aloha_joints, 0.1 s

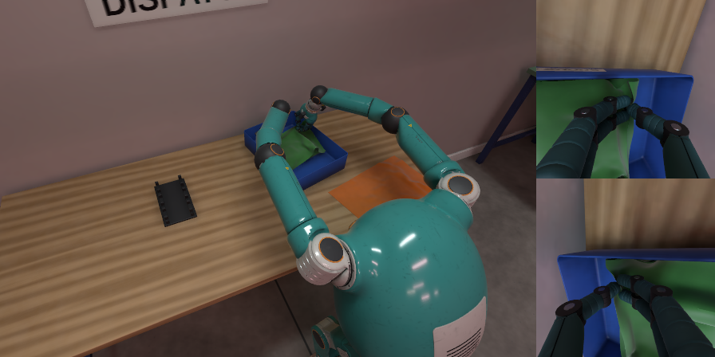R joints 117 39 -88 48 93 -66 -152, 754 -133 73, 39 4 -92, -91 -12 -40, 0, tips 0 -16 144, 12 -3 146, -12 -3 145. L joints 125 28 -101 46 -81 67 52, 731 52 75, 39 4 -92, 91 12 39, 0, tips 0 10 145, 12 -2 146, -12 -2 146. Torso joints 409. Base. Camera -227 548 977, 61 -32 -72, -46 -89 1
[2.177, 0.493, -1.764, 0.800, -1.418, 1.164, 0.916, 0.00, 0.000, 0.010, 0.145, 0.012, -0.002, 0.146, -0.012, -0.002, 0.146, 2.044, 0.680, -1.538, 0.830, 1.621, -1.158, -2.647, 0.00, 0.000, -0.016, 0.144, 0.012, -0.003, 0.146, -0.012, -0.003, 0.145, 0.409, 0.000, 0.000, 0.000]

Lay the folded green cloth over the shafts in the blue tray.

[2.171, 0.479, -1.764, 0.774, -1.420, 1.162, 0.903, 0.00, 0.000, 0.003, 0.142, 0.012, 0.003, 0.144, -0.012, 0.003, 0.144, 2.039, 0.677, -1.537, 0.824, 1.616, -1.147, -2.647, 0.00, 0.000, -0.011, 0.142, 0.012, -0.007, 0.144, -0.012, -0.004, 0.144, 0.409, 0.000, 0.000, 0.000]
